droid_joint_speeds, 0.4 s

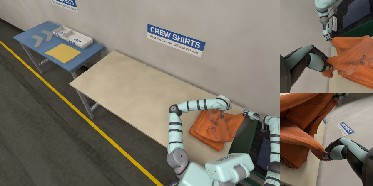R joints 83 26 -26 49 106 -79 -39, 703 -44 231, 34 23 -91, 15 94 29, 2, tips 12 40 104, 16 55 105, 2 53 106. L joints 95 56 -46 99 106 -105 46, 565 131 346, 21 23 -95, -74 68 0, 0, tips 11 -29 105, 18 -40 105, 3 -42 106. Torso joints 209. Base. Camera -272 210 1317, 50 39 -77, 58 -81 -3

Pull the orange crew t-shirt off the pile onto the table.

[0.00, -0.19, 0.20, -0.39, -0.12, -0.04, -0.23, 1.00, 0.000, 0.000, 0.000, 0.000, 0.000, 0.000, 0.000, 0.000, 0.000, -0.07, -0.05, -0.11, -0.12, -0.08, 0.16, -0.13, 0.99, 0.000, 0.000, 0.000, 0.000, 0.000, 0.000, 0.000, 0.000, 0.000, 0.090, 0.000, 0.000, 0.000]
